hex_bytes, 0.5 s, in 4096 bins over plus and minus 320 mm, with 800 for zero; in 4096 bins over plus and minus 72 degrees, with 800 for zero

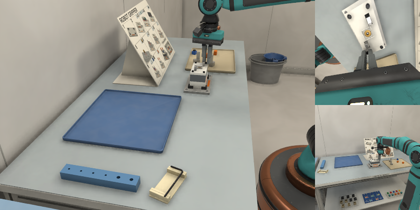R 188 408 1096, 0 100 0, -91 0 41, 7. Camera 495, -1 48 87, 100 2 0

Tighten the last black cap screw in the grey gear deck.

7FE7FE8027FE801D5DCC6
